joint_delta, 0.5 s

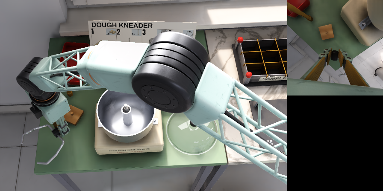R joints 27 56 72 4 50 -70, 898 -429 100, 5 4 -100, -64 77 0, 30. Torso joints 143. Base. Camera 594 63 1206, -1 -48 -88, -100 7 -2

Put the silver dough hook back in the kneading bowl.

R474458510401519544471 B500500500
